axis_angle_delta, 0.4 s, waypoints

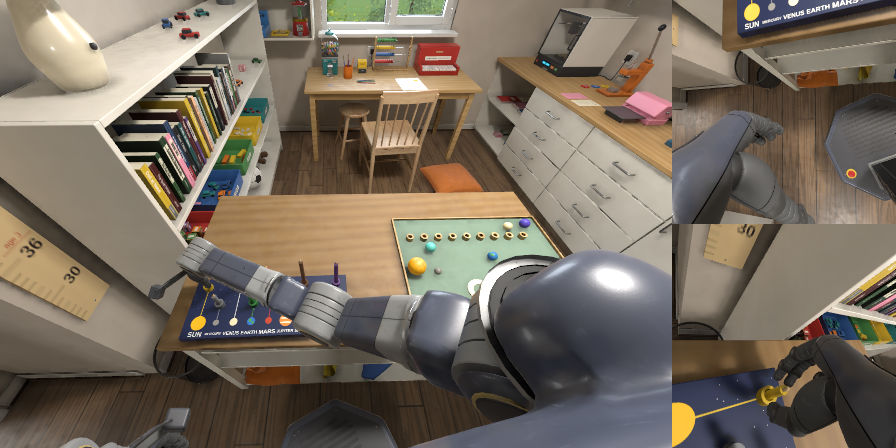R 603 148 72, -1 -2 -100, 91 42 -1, 25, tips 15 26 124, 24 66 125, 6 67 126, -10 41 65, -21 40 58. L 187 215 135, -52 -9 -85, -84 -14 53, 96, tips 15 12 123, 21 -106 124, 4 -106 125, -13 -107 122, -28 -104 102. Base. Head -26 48. Camera 103 -34 729, 60 -30 -74, -45 -90 0

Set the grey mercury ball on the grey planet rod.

right position: -0.1 -3.2 6.3; rotation: 0.08 -0.05 -1.00 5.3; gripper: 2.5; thumb: 0.0 0.1 0.0; index: 0.0 0.0 0.0; middle: 0.0 0.0 0.0; ring: 0.0 -0.1 0.1; little: 0.1 -0.2 0.2
left position: 0.0 0.0 0.0
base: 0.0 0.0 0.0
head: 0.1 -0.1
